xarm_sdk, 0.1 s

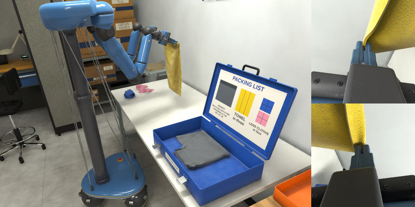R 593 -112 562, 90 0 -44, 44 0 90, 3. L 592 114 585, 92 0 -40, -40 0 -92, 4. Base. Camera -159 -1547 850, 33 84 -43, 92 -39 -7
right.set_servo_cartesian([592.6, -111.7, 561.7, 116.0, 0.2, 90.0])
right.set_gripper_position(25)
left.set_servo_cartesian([592.3, 113.6, 584.6, -113.5, 0.1, -89.8])
left.set_gripper_position(38)
base.move(0.0, 0.0, 0.0)

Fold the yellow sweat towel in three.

right.set_servo_cartesian([592.3, -113.1, 561.8, 115.9, 0.3, 90.0])
right.set_gripper_position(0)
left.set_servo_cartesian([591.9, 112.5, 585.0, -113.3, 0.1, -89.7])
left.set_gripper_position(41)
base.move(-4.5, -48.9, 0.2)
